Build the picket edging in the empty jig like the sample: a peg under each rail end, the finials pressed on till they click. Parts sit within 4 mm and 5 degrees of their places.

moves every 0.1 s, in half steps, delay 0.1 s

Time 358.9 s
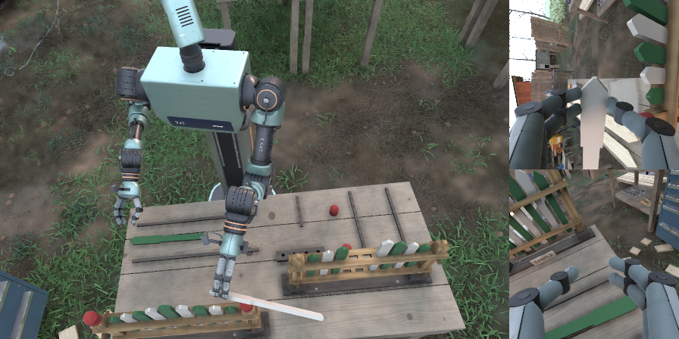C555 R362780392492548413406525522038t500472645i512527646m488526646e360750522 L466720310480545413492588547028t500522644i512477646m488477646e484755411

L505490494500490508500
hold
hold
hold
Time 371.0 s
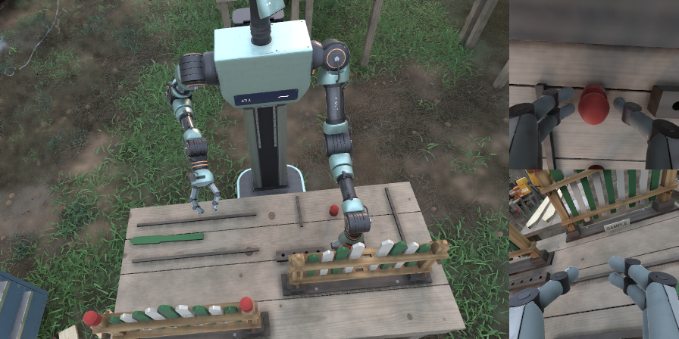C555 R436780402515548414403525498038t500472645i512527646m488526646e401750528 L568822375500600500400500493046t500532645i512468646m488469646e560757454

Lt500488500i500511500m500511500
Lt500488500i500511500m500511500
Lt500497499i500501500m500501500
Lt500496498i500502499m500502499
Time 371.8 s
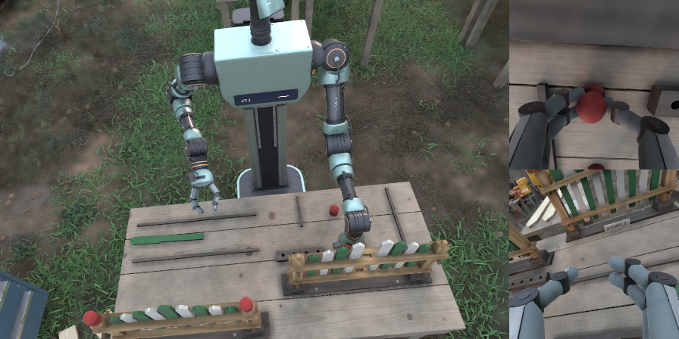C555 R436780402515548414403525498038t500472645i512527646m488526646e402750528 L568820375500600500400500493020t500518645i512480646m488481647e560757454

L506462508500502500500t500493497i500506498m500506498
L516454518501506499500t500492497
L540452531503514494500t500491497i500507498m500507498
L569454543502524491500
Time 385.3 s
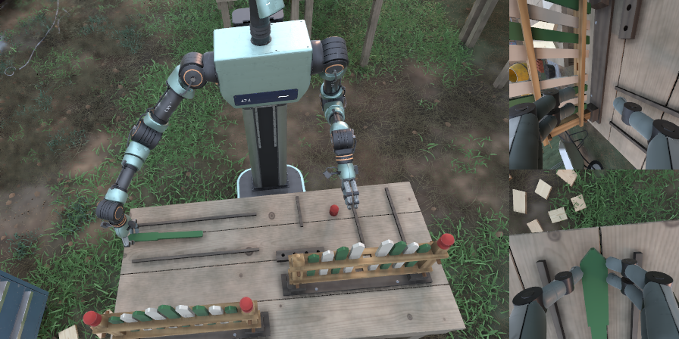C555 R353815392498600501497499600028t500477644i512522646m488523646e380742465 L568777401510564423494577563048t500533645i512468646m488468646e565765522

R501430501
R501440501
R500456503
R500472503
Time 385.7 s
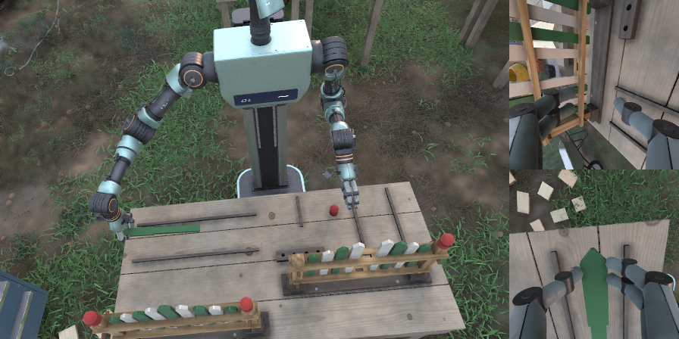C555 R353801392498600501497499600028t500477644i512522646m488523646e374736468 L568777401510564423494577563048t500533645i512468646m488468646e565765522

R500486503
R501492501
hold
hold
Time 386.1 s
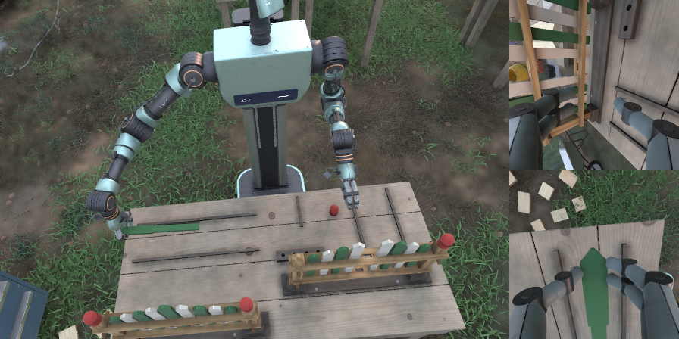C555 R353800392498600501497499600028t500477644i512522646m488523646e373735468 L568777401510564423494577563048t500533645i512468646m488468646e565765522

hold
B499505504
B498515512
B497526521
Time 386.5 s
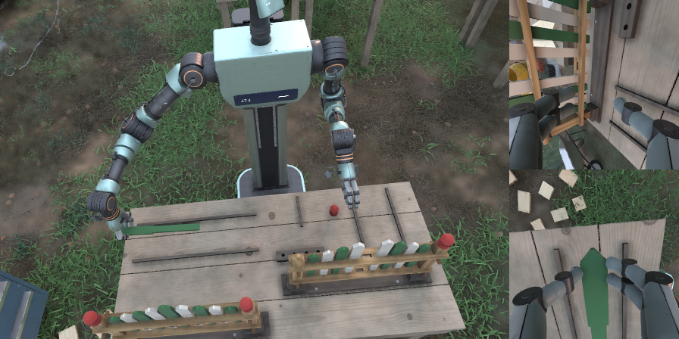C555 R356801390499600501495499600028t500477644i512522646m488523646e376735467 L571777403511564424494577563048t500533645i512468646m488468646e567765523

B496536528
B495545536
B493553542
B492559547
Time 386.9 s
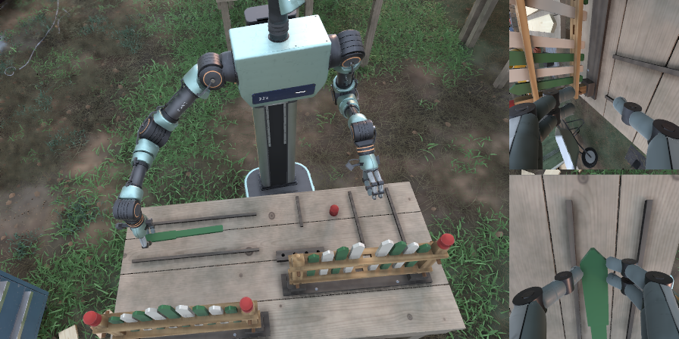C555 R387800381498600501485498599028t500477644i512522646m488523646e398735459 L600778415518564425487577562048t500533645i512468646m488468646e584765534

B490565552
B490568555
B489570556
B490570556
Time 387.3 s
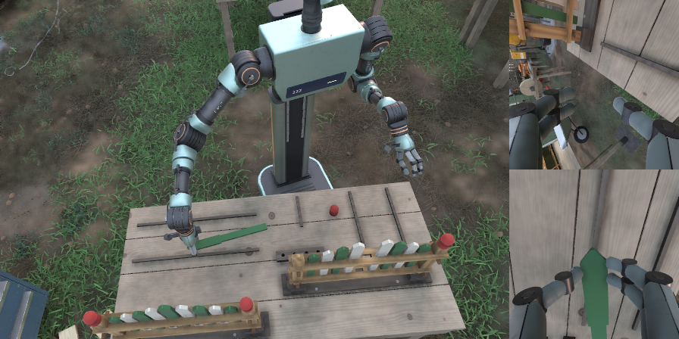C555 R436800373498600501470498595028t500477644i512522646m488523646e435735452 L641777439530564429478577560048t500533645i512468646m488468646e606765555

B490568555
B491563551
B491560548
B492552542
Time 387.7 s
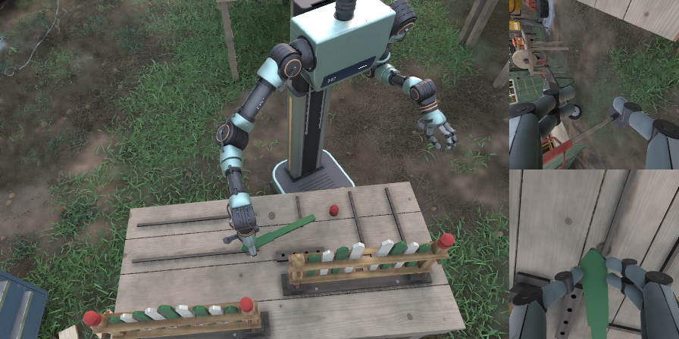C555 R484799373497600501456498590028t500477644i512522646m488523646e471735451 L677777469540564434469577555048t500533645i512468646m488468646e624765578

B494545537
B496535529
B497525521
R494504497 B498516513
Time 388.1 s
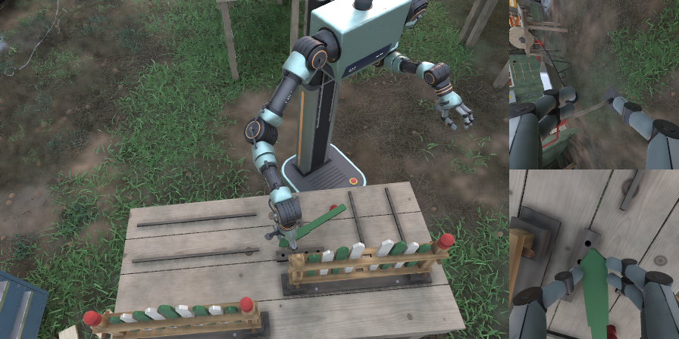C555 R513799376497600500448498585028t500477644i512522646m488523646e492735452 L696778490546564438464577552048t500533645i512468646m488468646e633765593

hold
hold
hold
hold
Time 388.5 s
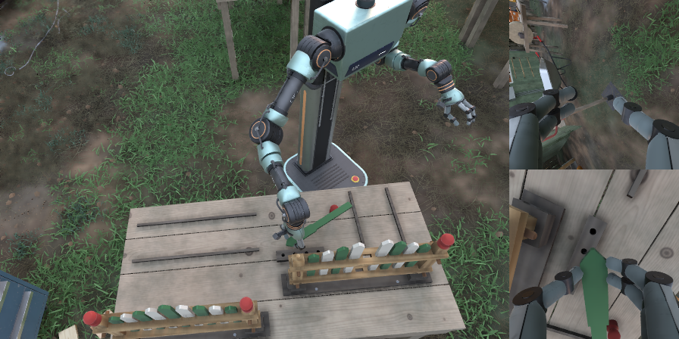C555 R515800376498600500447499585028t500477644i512522646m488523646e494735452 L696777491547564438464577552048t500533645i512468646m488468646e634765594

hold
hold
R508484500496494502500
R515472495492486506500
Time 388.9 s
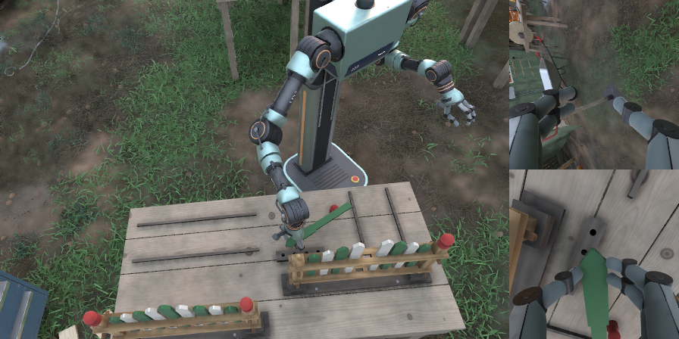C555 R515799376497600499446499584028t500477644i512522646m488523646e494735452 L697777491547564438464577552048t500533645i512468646m488468646e634765594

R526452489486476512500
R538436485480468517500
R551414482471460520500
R561400483466456523500
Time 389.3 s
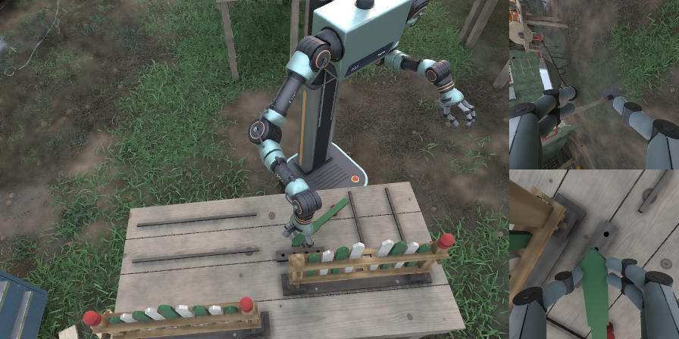C555 R523786372488598483429503570028t500477644i512522646m488523646e493734452 L696777491547564438464577552048t500533645i512468646m488468646e634765594

R563394484463456523500
R564392485459458522500
R565392488458462519500
R566390490457464518500t500520493
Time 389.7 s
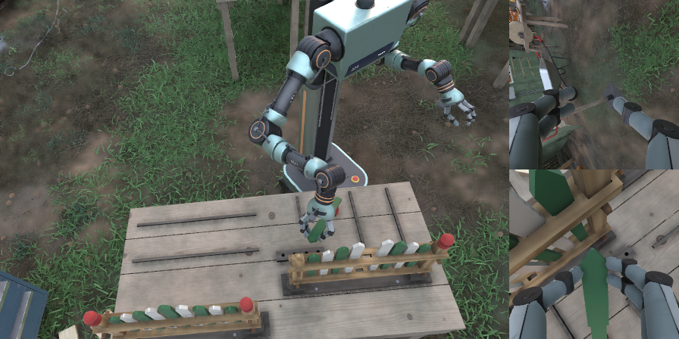C555 R536764368482586452410506544028t500477644i512522646m488523646e495735452 L697777491547564438464577552048t500533645i512468646m488468646e634765594

R563392490457468515500
R563390493455468514500
R559390494455472511500
R558390496454476509500
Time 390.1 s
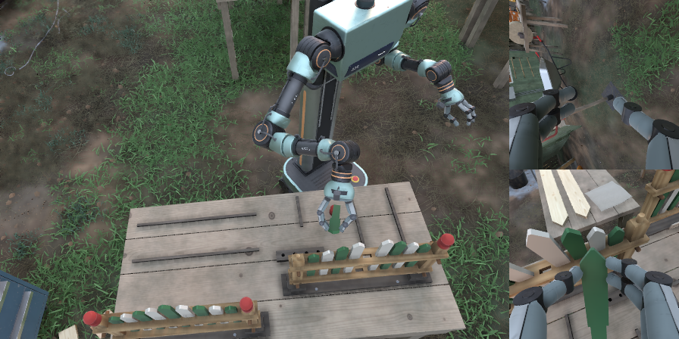C555 R549741365489565425402507521028t500477645i512522646m488523646e498738452 L697777491547564438464577552048t500533645i512468646m488468646e634765594

R556388497455478508500
R552388499455480508500
R550384502454482507500
R547384505454484507500
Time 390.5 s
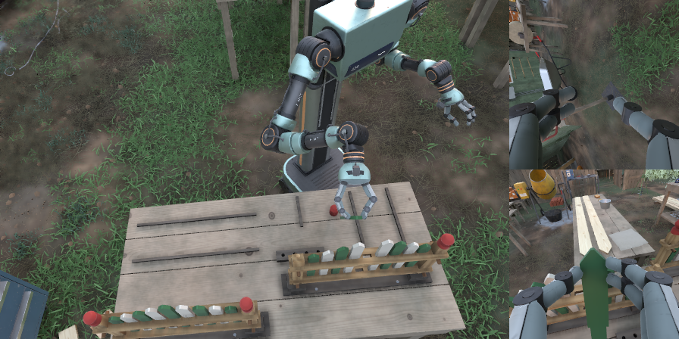C555 R560717363498536407400505504028t500477645i512522646m488523646e507743451 L697777491547564438464577552048t500533645i512468646m488468646e634765594

R541392505456488504500
R537398507458490502500
R529420504465494503500
R524434500470494503500
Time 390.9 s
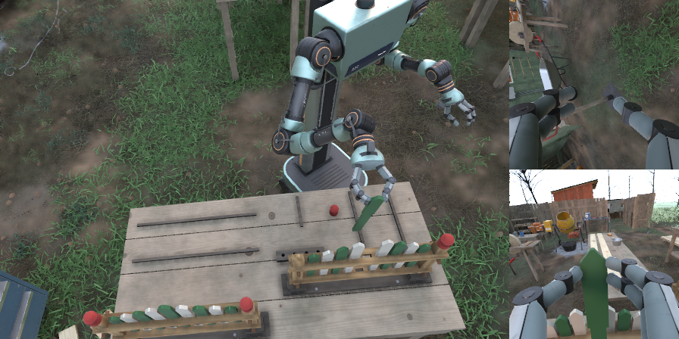C555 R568696364504508400400502496028t500477645i512522646m488523646e517747450 L697777491547564438464577552048t500533645i512468646m488468646e634765594

R517460494480496501500
R509480490489498501500
hold
R500498500497500500500
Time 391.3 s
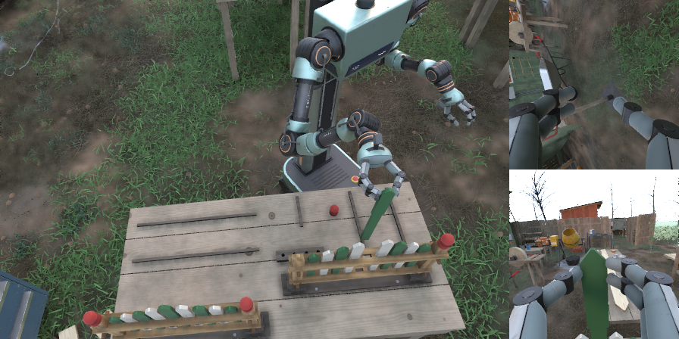C555 R571691362506499400400500494028t500477645i512522646m488523646e521748450 L697777491547564438464577552048t500533645i512468646m488468646e634765594

hold
hold
hold
hold
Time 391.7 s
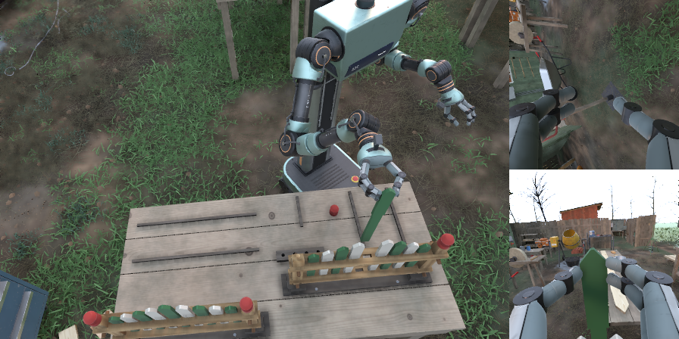C555 R571691362506498400400500494028t500477645i512522646m488523646e521749450 L697777491547564438464577552048t500533645i512468646m488468646e634765594

R499498501
hold
R497498503
hold
hold
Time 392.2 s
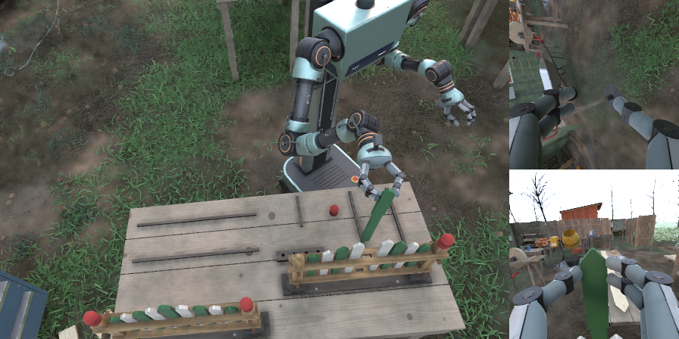C555 R571691362506498400400500494028t500477645i512522646m488523646e520749450 L697777491547564438464577552048t500533645i512468646m488468646e634765594

R500498503
R501500496
R502502483501500499500
R501504469
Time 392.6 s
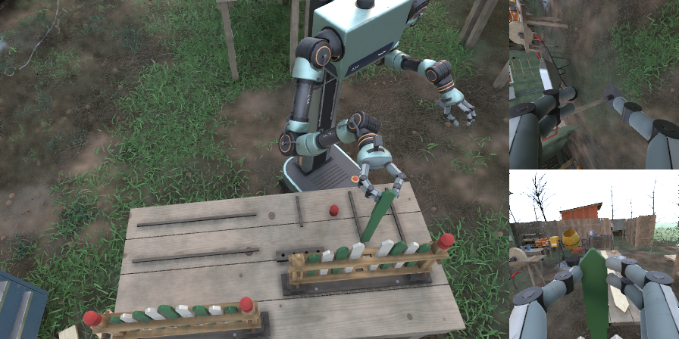C555 R571691360506498400400501494028t500477645i512522646m488523646e521748450 L697777491547564438464577552048t500533645i512468646m488468646e634765594

R502508456500500497500
R502514456
R503520470501502499500
R502520486
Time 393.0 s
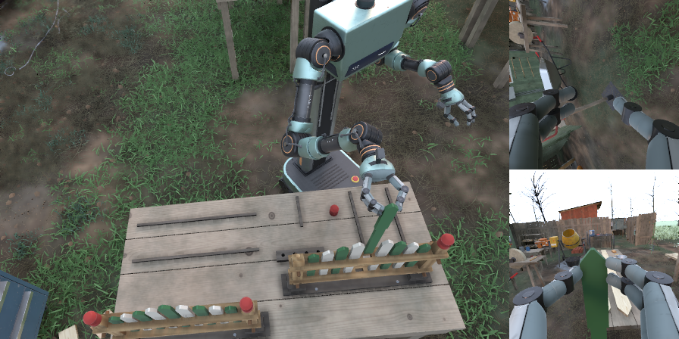C555 R572695351505499400400502495028t500477645i512522646m488523646e524748449 L697777491547564438464577552048t500533645i512468646m488468646e634765594

R500518497500500500500
R499526501
R499536504
R500552503
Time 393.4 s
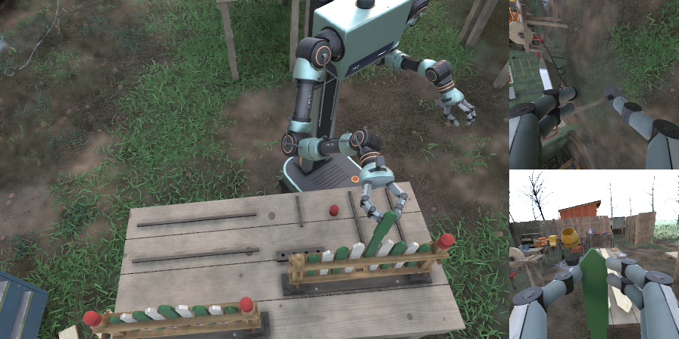C555 R572701350505499400400502494028t500477645i512522646m488523646e523750451 L697777491547564438464577552048t500533645i512468646m488468646e634765594

R500574503
R500588503
R499596504
R499588504
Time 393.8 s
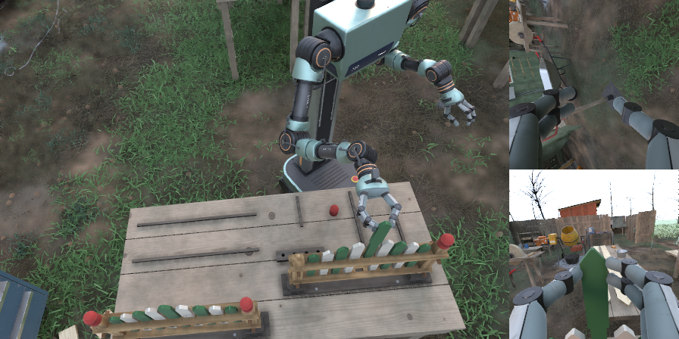C555 R572716350505499400400502495028t500477645i512522646m488523646e521754458 L697777491546564438464577552048t500533645i512468646m488468646e634765594

R500574503
R500550503
R500536503
R499524501
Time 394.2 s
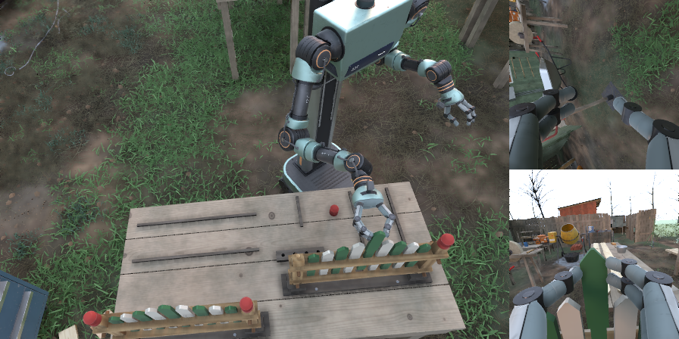C555 R572731351505499400400502495028t500477645i512522646m488523646e521759466 L697777491547564438464577552048t500533645i512468646m488468646e634765594

R499522501
R500522503
R500516503
R500508503
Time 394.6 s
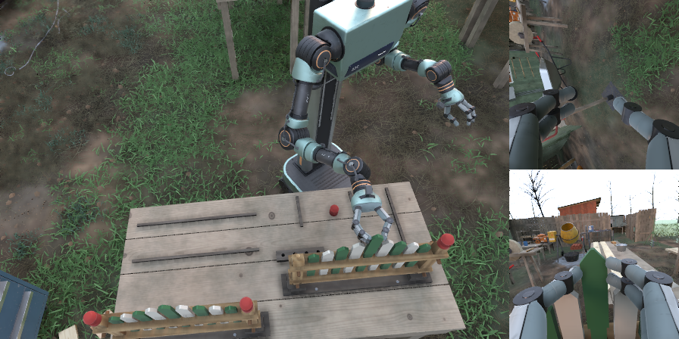C555 R572736351505499400400502495028t500477645i512522646m488523646e521760468 L697777491547564438464577552048t500533645i512468646m488468646e634765594

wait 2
R499498501
hold
Rt500511497i500491498m500492498
Rt500501500i500499500m500499500
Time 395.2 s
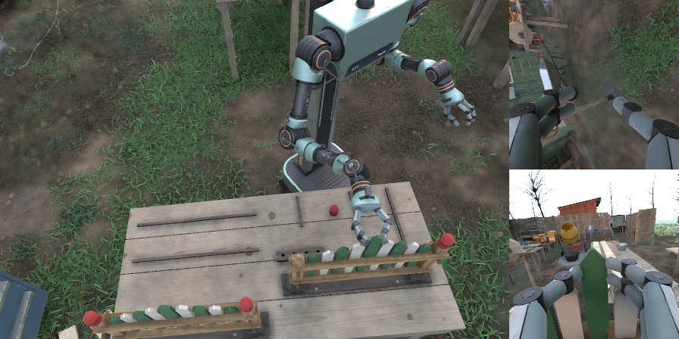C555 R572736351505499400400502495031t500475645i512523646m488523646e521760468 L697777491547564438464577552048t500533645i512468646m488468646e634765594

Rt500499500i500501500m500501500
Rt500498500i500502500m500503500
hold
Rm500501500
Ri500501500
Rt500499500i500502500m500501500
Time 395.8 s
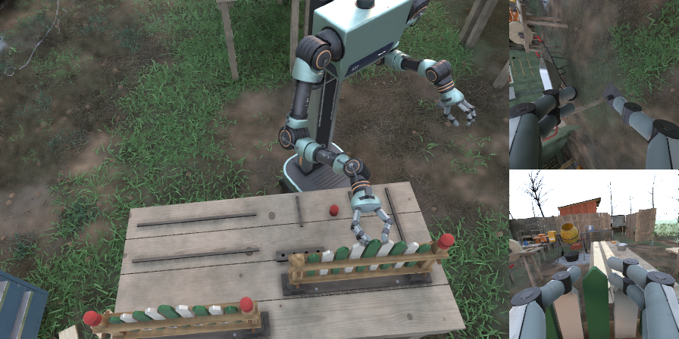C555 R572736351505499400400502495034t500474645i512525646m488526646e521760468 L697777491547564438464577552048t500533645i512468646m488468646e634765594

R500498506t500498500
R498496511
R498496520i500501500
R497494530
R496494540
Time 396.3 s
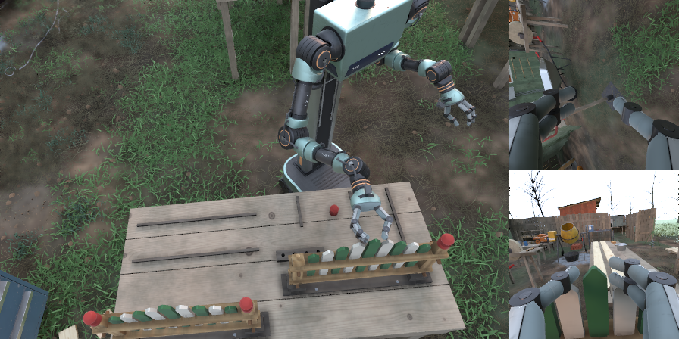C555 R572736353505499400400502495037t500472645i512526646m488526646e520761471 L697777491547564438464577552048t500533645i512468646m488468646e634765594

R495496550
R493512553510502501500
R489542554528502501500
R487572553544502505500
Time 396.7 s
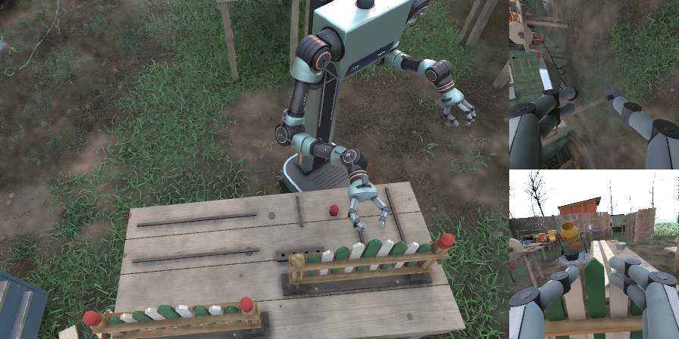C555 R570738363505504400400502495037t500472645i512527646m488526646e516762477 L697777491547564438464577552048t500533645i512468646m488468646e634765594

R487594550553500510500
R488604552559496515500
R494602554560492517500
R494600560560488520500
